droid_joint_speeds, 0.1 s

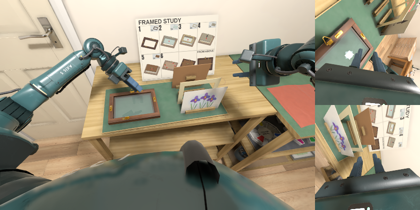R joints 53 45 -42 120 -131 78 -58, 532 -155 242, 68 31 -67, 62 26 74, 30. L joints 43 47 -39 91 -84 82 -1, 488 192 116, 2 -66 -75, -49 -66 57, 30. Torso joints 395. Base. Head 13 51. Camera 104 17 517, 61 14 -78, 22 -97 0

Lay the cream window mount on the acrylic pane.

[0.00, 0.00, 0.00, 0.00, 0.00, 0.00, 0.00, 0.72, -0.08, -0.07, 0.00, 0.28, -0.24, -0.36, -0.32, 0.72, 0.000, 0.000, 0.000, 0.00, 0.00, 0.00]
